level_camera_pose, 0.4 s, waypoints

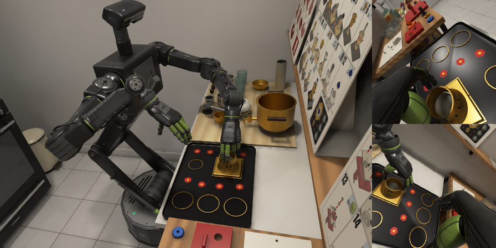R -111 568 773, 0 100 0, 91 0 -41, 96, tips 15 -12 123, 21 106 124, 4 106 125, -13 107 122, -28 104 102. L 82 737 845, -1 100 1, 24 -1 97, 67, tips 15 -6 125, 24 -88 126, 6 -88 126, -10 -40 64, -21 -39 59. Base. Camera 827, -7 56 82, 99 12 0
R472642443500600500591500459096t500500500i500500500m500500500r500500500l500500500 L520684461499600501524499597067t500500500i500500500m500500500r500500500l500500500 B500500500

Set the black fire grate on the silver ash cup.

L520679463499600501525500597062t500494500i500506500m500506500r500501501
